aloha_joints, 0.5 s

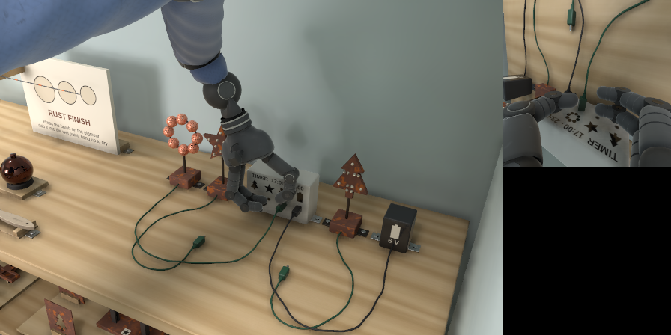R joints 104 -5 -130 74 -74 8 40, 893 23 55, 21 -39 -90, -54 72 -43, 27, tips 0 -26 159, 15 24 160, -15 24 160. Torso joints 694. Base. Camera 349 -681 646, 50 71 -49, 82 -57 1
[1.824, -0.091, -2.273, 1.293, -1.286, 0.133, 0.701, 0.18, 0.000, -0.026, 0.159, 0.015, 0.024, 0.160, -0.015, 0.024, 0.160, 0.694, 0.000, 0.000, 0.000]

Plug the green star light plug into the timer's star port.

[1.836, 0.111, -2.118, 1.554, -1.200, 0.159, 0.839, 0.18, 0.000, -0.026, 0.159, 0.015, 0.024, 0.160, -0.015, 0.024, 0.160, 0.693, 0.000, 0.000, 0.000]
